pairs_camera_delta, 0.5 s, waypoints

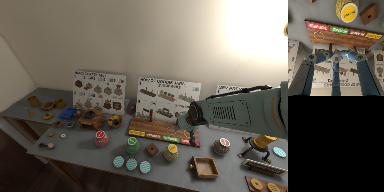R 191 149 618, -1 40 92, -86 -47 19, 21, tips 0 -17 146, 16 10 146, -18 10 145. Base. Camera 707, 0 -77 -64

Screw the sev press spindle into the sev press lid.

position x=+197 y=-38 z=-22 rotation rx=+2.5 ry=-1.6 rz=-34.9 grip=-14 thumb thumb_x=+0 thumb_y=+19 thumb_z=-11 index index_x=-25 index_y=-15 index_z=-16 middle middle_x=+24 middle_y=-14 middle_z=-15 | base forward=+0 left=+0 turn_left=+0.0
